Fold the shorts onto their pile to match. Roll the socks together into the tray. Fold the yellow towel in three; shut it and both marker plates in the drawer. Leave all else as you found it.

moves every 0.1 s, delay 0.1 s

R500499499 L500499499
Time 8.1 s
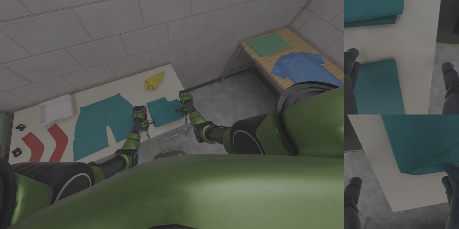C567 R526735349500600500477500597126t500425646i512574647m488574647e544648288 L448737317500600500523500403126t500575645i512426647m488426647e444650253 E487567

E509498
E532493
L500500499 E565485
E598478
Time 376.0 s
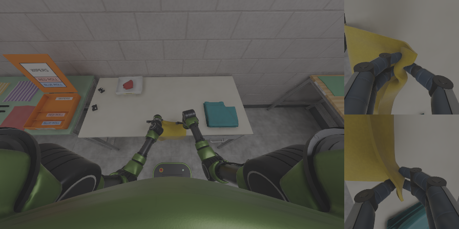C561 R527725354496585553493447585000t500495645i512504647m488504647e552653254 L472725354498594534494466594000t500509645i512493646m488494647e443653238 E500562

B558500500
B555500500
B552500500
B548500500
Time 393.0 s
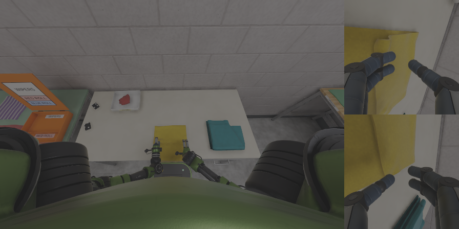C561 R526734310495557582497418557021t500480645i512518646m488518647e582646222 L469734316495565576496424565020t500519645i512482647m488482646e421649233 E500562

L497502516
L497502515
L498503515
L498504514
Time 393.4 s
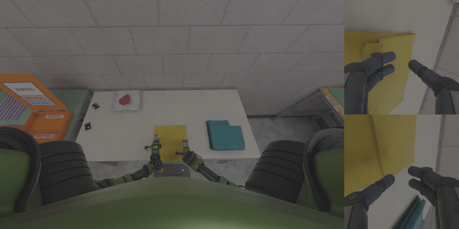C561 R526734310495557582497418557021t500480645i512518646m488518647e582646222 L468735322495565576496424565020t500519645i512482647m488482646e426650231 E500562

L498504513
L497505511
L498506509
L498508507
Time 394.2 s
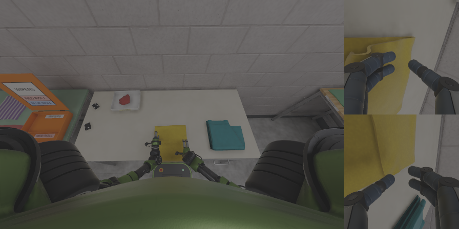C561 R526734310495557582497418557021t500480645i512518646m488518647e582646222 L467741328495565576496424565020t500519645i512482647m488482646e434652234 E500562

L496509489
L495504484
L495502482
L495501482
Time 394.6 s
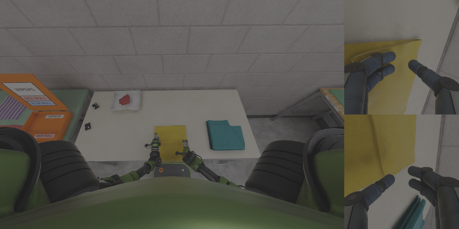C561 R526734310495557582497418557021t500480645i512518646m488518647e582646222 L465744325495565576496424565020t500519645i512482647m488482646e433652234 E500562

L495500483
L495500483
L494500483
L495500484m500499501
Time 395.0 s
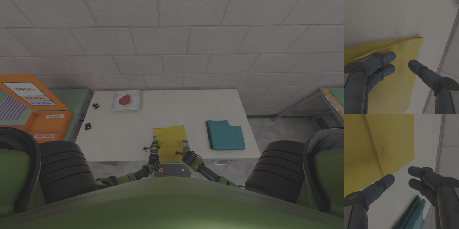C561 R526734310495557582497418557021t500480645i512518646m488518647e582646222 L464744319495565576496424565020t500519645i512482647m488482646e428651233 E500562

L496499486
L496498488
L497496490
L498493492
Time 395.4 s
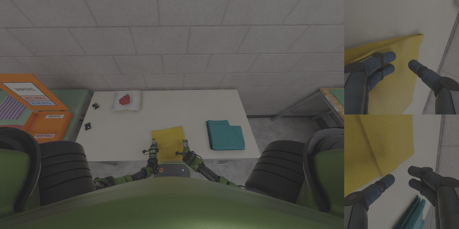C561 R526734310495557582497418557021t500480645i512518646m488518647e582646222 L462744313495565576496424565020t500519645i512482647m488482647e424650233 E500562

L499489493
L498487494m500500499
L499486495
L499490497
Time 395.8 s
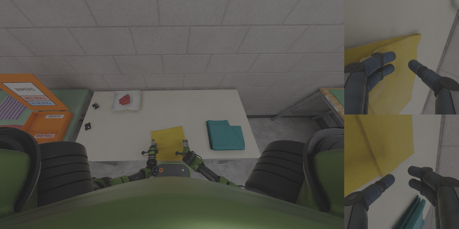C561 R526734310495557582497418557021t500480645i512518646m488518647e582646222 L461740311495565576496424565020t500519645i512482647m488482646e419649233 E500562

L500494498
hold
R500500500
hold
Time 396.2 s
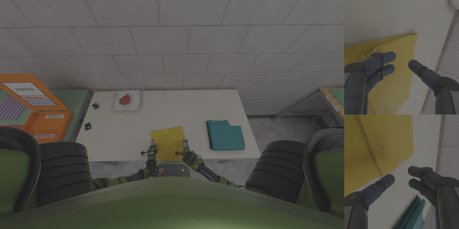C561 R526734310495557582497418557021t500480645i512518646m488518647e582646222 L462738311495565576496424565020t500519645i512482647m488482646e417648232 E500562

hold
hold
hold
hold
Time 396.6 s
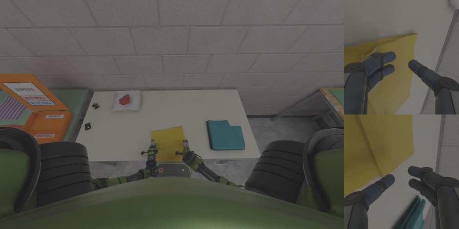C561 R526734310495557582497418557021t500480645i512518646m488518647e582646222 L462738311495565576496424565020t500519645i512482647m488482646e417648232 E500562

hold
hold
hold
L500499510498499500500
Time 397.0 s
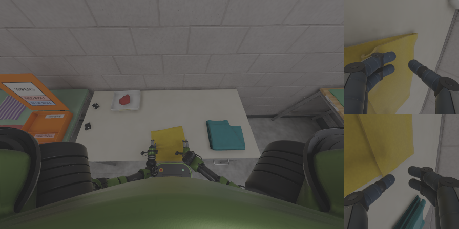C561 R526734310495557582497418557021t500480645i512518646m488518647e582646222 L462738311495565576496424565020t500519645i512482647m488482646e417648232 E500562

L498498521497499500500
L497497530495498499500
L496497532494498499500
L496497533493497499500
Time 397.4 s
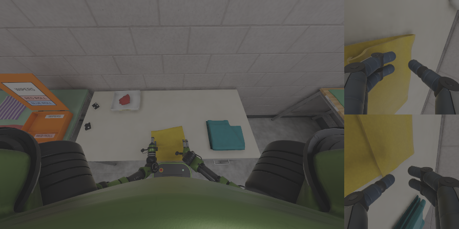C561 R526734310495557582497418557021t500480645i512518646m488518647e582646222 L461738318494568573495427568020t500519645i512482647m488482646e425649225 E500562

L497498533493497500500
L498502531495498500500
L498507527497499500500
L499515522
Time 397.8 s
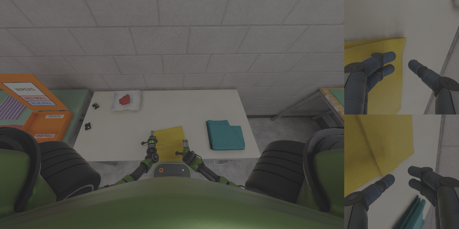C561 R526734310495557582497418557021t500480645i512518646m488518647e582646222 L460738330493574567492432573020t500519645i512482647m488482646e433650226 E500562

L500519517
L500515510
hold
hold
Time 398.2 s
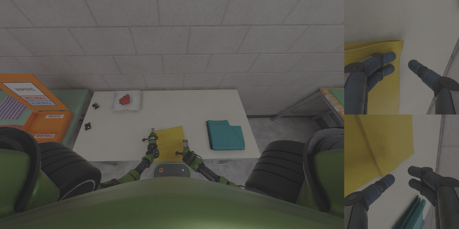C561 R526734310495557582497418557021t500480645i512518646m488518647e582646222 L459744335492574567492433574020t500519645i512482647m488482646e438652232 E500562

hold
hold
L500501500
L500503500
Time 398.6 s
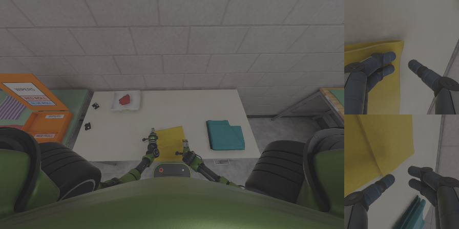C561 R526734310495557582497418557021t500480645i512518646m488518647e582646222 L459744335492574567492433574020t500519645i512482647m488482646e438652232 E500562

L500504500
L500505500
L500505500
L500505500
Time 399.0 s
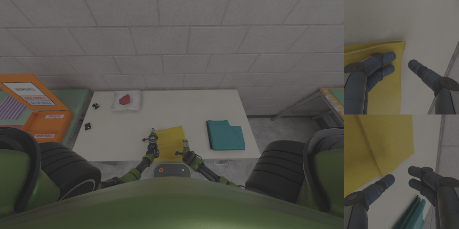C561 R526734310495557582497418557021t500480645i512518646m488518647e582646222 L459745335492574567492433574020t500519645i512482647m488482646e438652234 E500562

L500504499
L500505499i500499500m500500501
L500499500
hold
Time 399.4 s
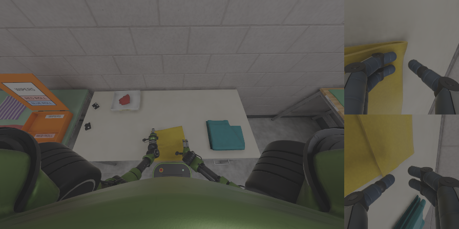C561 R526734310495557582497418557021t500480645i512518646m488518647e582646223 L459746336492574567492433574018t500519645i512484646m488484646e439653235 E500562

Li500497501m500497501
Li500497501
Li500497501
L500500499
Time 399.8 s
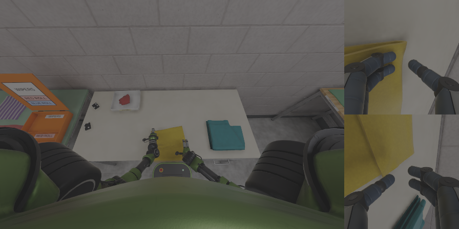C561 R526734310495557582497418557021t500480645i512518646m488518647e582646222 L459746336492574567492433574020t500519645i512482647m488482647e439652234 E500562

L500500500
L502500503500501500500
L503500506500502500500
L504500509500503500500
L504500510500504500500m500498500
L505500511500504499500
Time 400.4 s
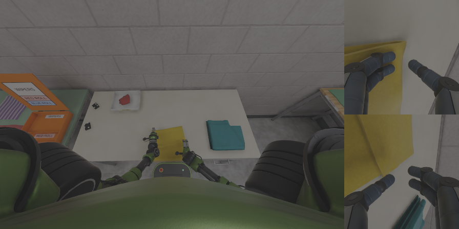C561 R526734310495557582497418557021t500480645i512518646m488518647e582646222 L460746338494574567494433574020t500519645i512482647m488482647e440653235 E500562

L506500511500504499500
L506501512500504500500
L506501512500504500500
L506500512500504500500m500499501
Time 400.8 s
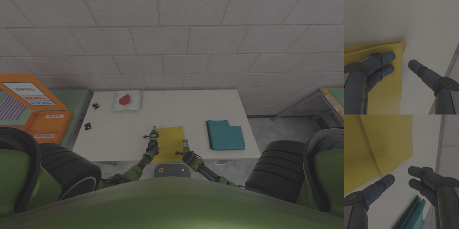C561 R526734310495557582497418557021t500480645i512518646m488518647e582646222 L463746342498575567498433574021t500519645i512482647m488481646e441653238 E500562

L506500511501504500500
L505500510501504500500m500500501
L504501509500503500500
L504500509500503500500
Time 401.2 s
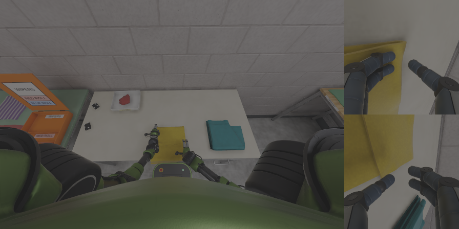C561 R526734310495557582497418557021t500480645i512518646m488518647e582646222 L465746346501574567501433574021t500519645i512482647m488482647e443653241 E500562

L504500507
Lm500499500
hold
hold
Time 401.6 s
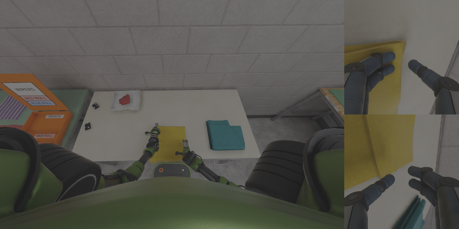C561 R526734310495557582497418557021t500480645i512518646m488518647e582646222 L466746348502574567503433574021t500519645i512482647m488482647e443653242 E500562

hold
hold
Lm500499499
hold
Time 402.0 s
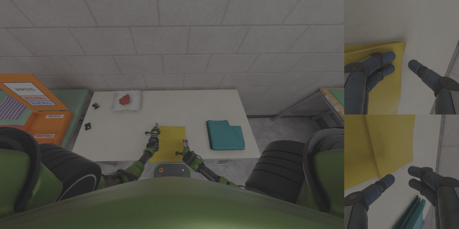C561 R526734310495557582497418557021t500480645i512518646m488518647e582646222 L466746348502574567503433574021t500519645i512482647m488482647e443653242 E500562

Lm500499500
hold
hold
Li500499500
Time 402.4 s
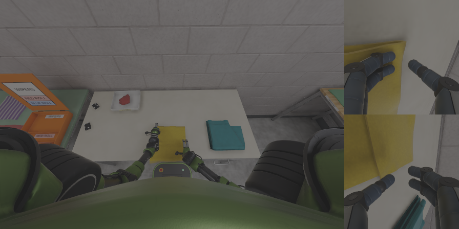C561 R526734310495557582497418557021t500480645i512518646m488518647e582646222 L466746348502574567503433574021t500519645i512482647m488482646e443653242 E500562

hold
hold
hold
Lm500499501
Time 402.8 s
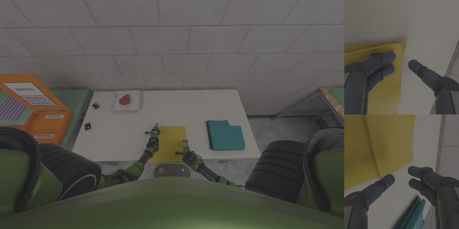C561 R526734310495557582497418557021t500480645i512518646m488518647e582646222 L466746348502574567503433574020t500519645i512482646m488482646e443653242 E500562

hold
R501498501500499498500t500492500i500508500m500508500 L500498500t500508500i500490501m500490501
R502494503499496494500t500488500i500513500m500513500 L500494500t500513500i500482500m500483500
R503491505499494490500t500489500 L500491500i500481500m500482500
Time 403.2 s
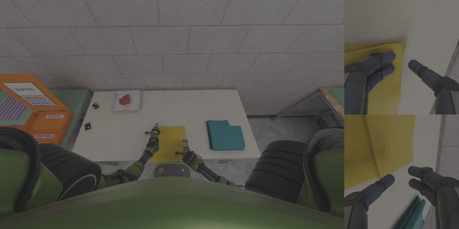C561 R526734310496558582495418557028t500476645i512522647m488522647e582646222 L466745348502574567503433574028t500523646i512479647m488479647e443653241 E500562

R504489506499493488500 L500490499500501500500i500484499m500485499
R504489507499493487500 L500489499m500490499
R504489507498493487500 L499488499
R504489507498493487500 L499488499i500499500m500502500
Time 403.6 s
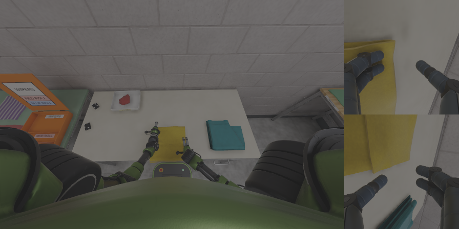C561 R527730312497559580478421557046t500468645i512531647m488531647e580647223 L466742348503575567503433574053t500532646i512462646m488462646e442653238 E500562

R504489507499492487500 L500488500i500506501m500506501
R504490506499492487500 L500489500i500508501m500507501
R504491506499491487500 L500490500501499500500
R504491507499491487500 L500491499
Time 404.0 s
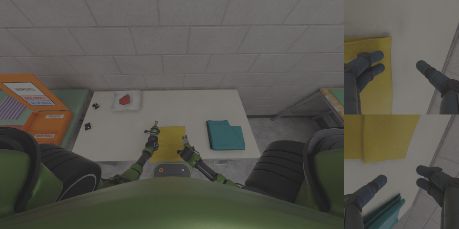C561 R529727315498561579460427556046t500468645i512531647m488531647e579647224 L466738348503574567503433574049t500532646i512466647m488467647e441653235 E500562

R504491508499490487500 L500491499501499500500
R504492508500490486500 L499491499501499500500i500501500m500501500
R504492508500489486500 L499492498502499500500
R504492508500489486500 L499492498
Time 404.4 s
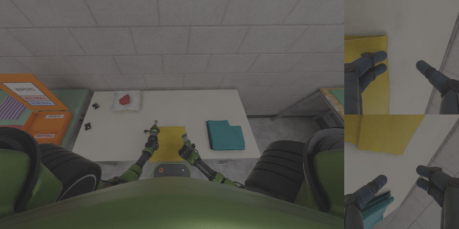C561 R530724318499562578442436550046t500468645i512531647m488531647e577648225 L466735348502574568502432574047t500532646i512469647m488469647e440652233 E500562

R504491509500488486500 L499492498502499500500
R504491509500488485500 L499492498
R504491509499488485500 L498492497501498500500
R505491509499488485500 L498492497501498500500
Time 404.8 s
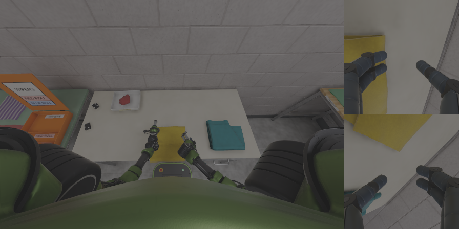C561 R532721321498563578425448540046t500468645i512531647m488531647e576649226 L465732347501572569501431572046t500532646i512469647m488469647e439652231 E500562

R505491510499488485500 L498493496502498500500
R505492509500487484500 L498493496
R504492509500487484500 L498493496502499500500
R504492509500487484500 L498493497502499500500
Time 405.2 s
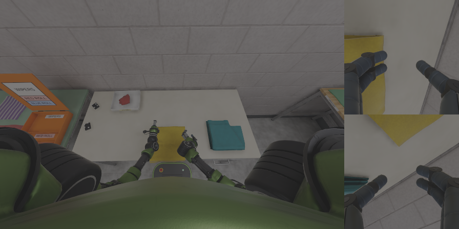C561 R534718324498564577411464528046t500468645i512531647m488531647e575649227 L464729346500571570500430571046t500532646i512469647m488469647e438652229 E500562

R504492510500487483500 L498493496502499500500
R504492509500486483500 L497493496502499500500
R504493509499486483500 L497493495502498500500
R504493508499486483500 L498492495
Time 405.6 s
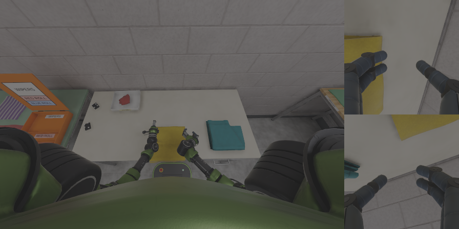C561 R535715328498565576402484511046t500468645i512531647m488531647e574649227 L464727345499570572499428570046t500532646i512469647m488469647e437651227 E500562

R503493508500486483500 L499492496
R502494506500488486500 L498493496501499500500
hold
hold
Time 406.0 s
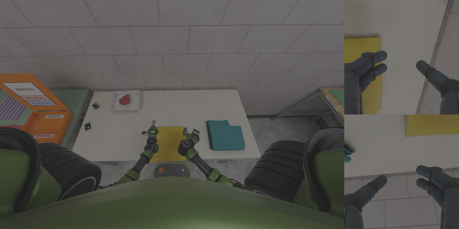C561 R536713331499566575400503495046t500468645i512531647m488531647e574650227 L463725344498569573498427569046t500532646i512469647m488469647e436651226 E500562

hold
R501498501500495494500 L500497498501499500500
R501496503500490488500 L500495497
R501495504499487484500 L499493496502499500500
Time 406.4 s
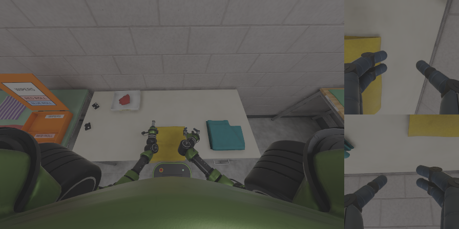C561 R536713331499566575401508491046t500468645i512531647m488531647e574649227 L463724343497568573497427568046t500532646i512469647m488469647e435650225 E500562

R500495504499486483500 L499492496502499500500
R500496503500486483500 L500491496
R500496502500486484500 L500491496501499500500
R500496502501487484500 L500492495
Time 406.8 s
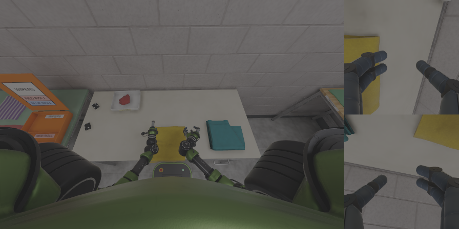C561 R536711333500567574407528474046t500468645i512531647m488531647e574649227 L463721342496567574496425567046t500532646i512469647m488469647e434650223 E500562

R500496502501487484500 L501492495
R499497501501487484500 L502492495501500500500
R499497501500487485500 L502492496
R499497501500488485500 L501492496
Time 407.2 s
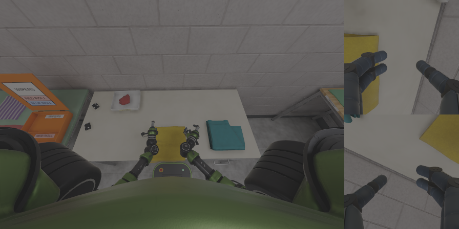C561 R536710334501567575420546460046t500468645i512531647m488531647e575649226 L463718341496566575496425566046t500532646i512469647m488469647e432649222 E500562

R499497501500488485500 L501492495
R498497501500488486500 L502492495501500500500
R498497501500488486500 L503492495
R498497501501489487500 L503493496
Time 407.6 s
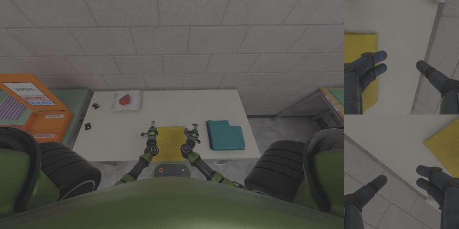C561 R536709334502567574437558449046t500468645i512531647m488531647e576648224 L464716339496566575496425565046t500532646i512469647m488469647e430648220 E500562

R498498501501489487500 L502493496
R497498500501489487500 L502493496
R497498500500489487500 L503493495501500500500
R497498500500490488500 L503493496
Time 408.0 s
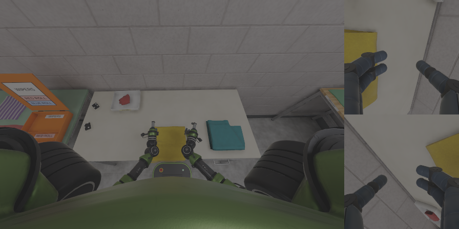C561 R535708335503566575455568442046t500468645i512531647m488531647e577648223 L464713338496565576496424565046t500532646i512469647m488469647e429648219 E500562

R497499501500490488500 L503493496
R497499501500490488500 L503493496
R497499500500490488500 L503493496
R497499500501490489500 L503494496
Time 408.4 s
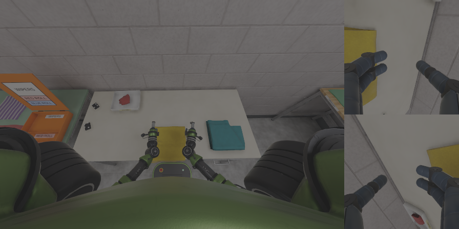C561 R534708335503565575473573438046t500468645i512531647m488531647e577647222 L466711336496565576496424565046t500532646i512469647m488469647e427647219 E500562

R497499500501490489500 L503494496
R497499499500491489500 L503494495501500500500
R497499499500491490500 L503494496
R498499499500494493500 L502496497
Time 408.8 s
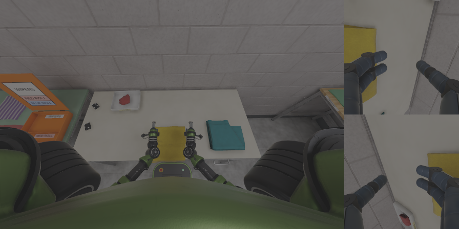C561 R533708335504565576491576436046t500468645i512531647m488531647e577647220 L467708335496564577496423564046t500532646i512469647m488469647e425647219 E500562

hold
R499500500
hold
hold
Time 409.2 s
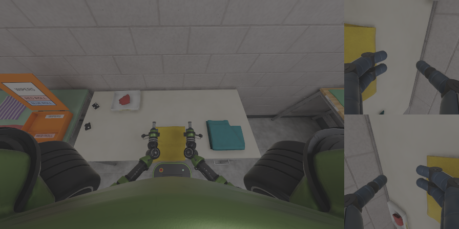C561 R532708335504564576497576436046t500468645i512531647m488531647e577647220 L467708335496564577496423564046t500532646i512469647m488469647e424647219 E500562

B499500500
B492501500
B480504500
B465507500
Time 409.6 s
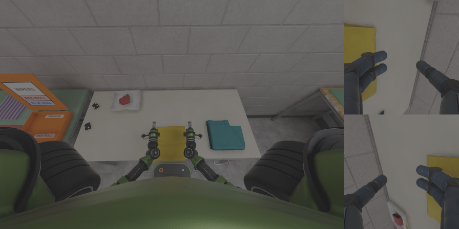C562 R532708334503565576497576435046t500468645i512531647m488531647e576647217 L467708334496564576496423564046t500532646i512469647m488469647e424647215 E500562

B453508501
B445509501
B442511500
B443511500
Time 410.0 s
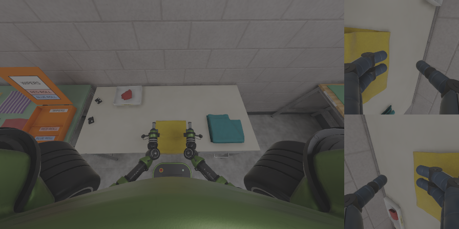C561 R532707334504564577497577436046t500468645i512531647m488531647e577647216 L467708334496564577496423564046t500532646i512469647m488469647e423647215 E500562

B448509501
B458507501
B470506500
B485503500
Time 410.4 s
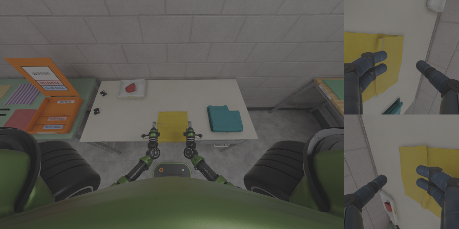C561 R532707337504564577497577436046t500468645i512531647m488531647e577647221 L467707336496564577496423563046t500532646i512469647m488469647e425647220 E500562

hold
hold
hold
hold
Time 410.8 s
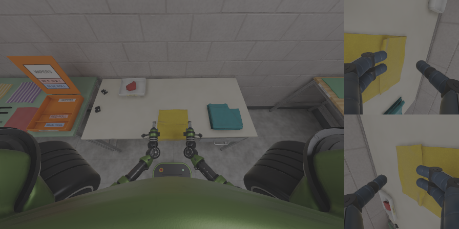C561 R532708335504564576497576436046t500468645i512531647m488531647e577647220 L467708335496564577496423564046t500532646i512469647m488469647e425647218 E500562

hold
hold
R500501498 L500501498
R500508500e500508500 L500508500e500508500
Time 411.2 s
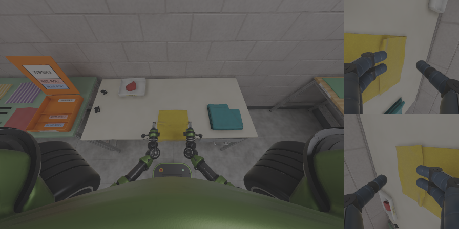C561 R532708335504564576497577436046t500468645i512531647m488531647e577647221 L467708335496564577496423564046t500532646i512469647m488469647e425647219 E500562

R500517501e500517500 L500517501e500517500
R500526501e500524501 L500526501e500524500
R500530500e499526501 L500529500e501526501
R500529499e499526501 L500529500e501526502
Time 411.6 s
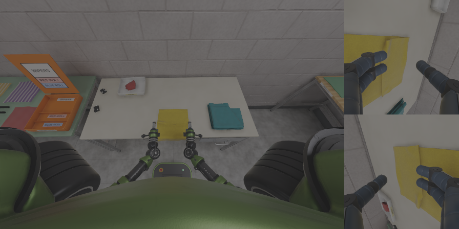C561 R532709335504564576497576436046t500468645i512531647m488531647e576648220 L467709334496564577496423564046t500532646i512469647m488469647e425648219 E500562

R500527499e499526501 L500527499e501526501
R500525500e500525500 L500526499e500525500
R500524500e500525500 L500525499e500525500
R500524500e500525500 L500524500e500525499
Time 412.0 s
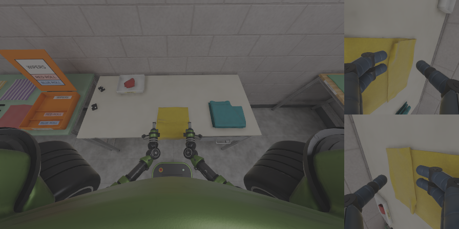C561 R532710335504564576497577436046t500468645i512531647m488531647e576648221 L467710335496564577496423564046t500532646i512469647m488469647e425648219 E500562

R500523500e501525499 L500522500e499525499
R500518499e502524498 L500518500e498524497
R500511499e502516498 L500511499e498516498
R500504499
